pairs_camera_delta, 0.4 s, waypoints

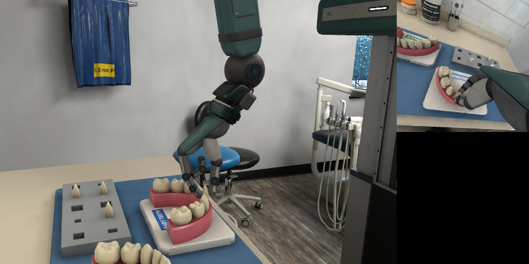R 13 108 678, 19 98 1, -98 18 10, 1, tips 16 36 125, 16 60 125, 7 45 63. Base. Camera 1248, 1 -97 -24

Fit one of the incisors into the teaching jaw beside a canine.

position x=+0 y=+7 z=-2 grip=-1 thumb thumb_x=+1 thumb_y=+11 thumb_z=-3 index index_x=+1 index_y=-10 index_z=-3 middle middle_x=+0 middle_y=+0 middle_z=+0 | base forward=+0 left=+0 turn_left=+0.0
